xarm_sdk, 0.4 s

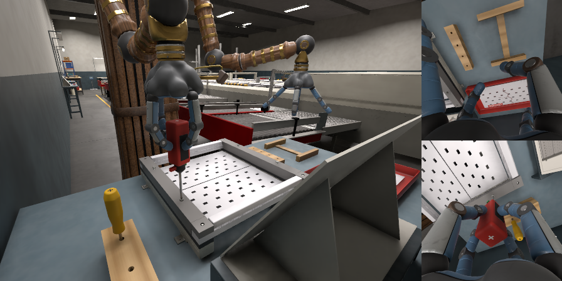R 647 -149 261, -1 3 -100, 28 -96 -3, 35, tips 0 -27 179, 28 2 178, -2 28 178, -27 -1 179. L 518 520 237, 0 0 -100, -50 86 0, 54, tips 0 37 178, 143 0 160, 0 -36 179, -140 0 163. Base. Camera 1066 -336 420, -78 53 -33, 56 83 0
right.set_servo_cartesian([646.5, -148.7, 260.7, -178.4, 0.0, 16.5])
right.set_gripper_position(154)
right.move_thumb(0.0, -27.0, 178.7)
right.move_index(27.8, 1.8, 178.4)
right.move_middle(-1.9, 27.9, 178.0)
right.move_ring(-27.0, -1.4, 178.5)
left.set_servo_cartesian([517.7, 519.7, 237.4, -179.8, -0.1, -149.7])
left.set_gripper_position(234)
left.move_thumb(0.0, 36.9, 178.5)
left.move_index(143.4, -0.5, 159.9)
left.move_middle(0.2, -36.4, 178.9)
left.move_ring(-140.0, 0.2, 162.8)
base.move(0.0, 0.0, 0.0)

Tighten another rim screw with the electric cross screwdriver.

right.set_servo_cartesian([646.9, -140.8, 280.2, -178.1, -0.2, 21.3])
right.set_gripper_position(88)
right.move_thumb(2.0, -3.2, 165.0)
right.move_index(-5.4, 0.5, 158.1)
right.move_middle(-0.4, -4.9, 158.3)
right.move_ring(5.8, 0.4, 158.0)
left.set_servo_cartesian([517.9, 519.2, 237.1, -179.7, -0.1, -149.7])
left.set_gripper_position(235)
left.move_thumb(0.0, 37.1, 178.3)
left.move_index(147.6, -0.5, 155.7)
left.move_middle(0.2, -37.3, 178.8)
left.move_ring(-145.6, 0.2, 157.1)
base.move(-0.1, 0.0, 0.0)
